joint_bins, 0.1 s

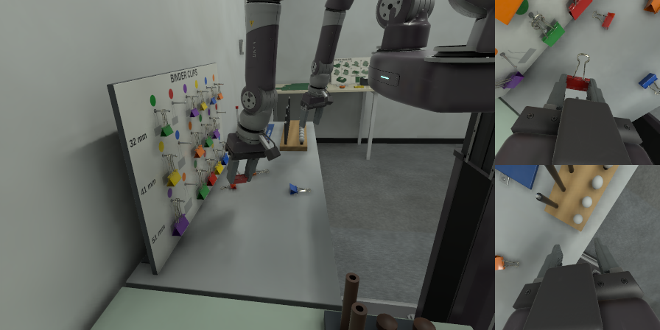R joints 50 10 88 66 15 1 -15, 281 -454 133, 16 -19 -97, -76 -65 0, 63. L joints -20 64 7 104 -11 -14 -23, 470 32 113, 29 -16 -94, -78 -61 -14, 41. Torso joints 839. Base. Camera 310 678 425, 19 -90 -39, -98 -19 -5

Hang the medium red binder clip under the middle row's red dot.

128 128 128 128 128 128 128 172 111 129 131 125 161 108 127 1 128 128 128 128
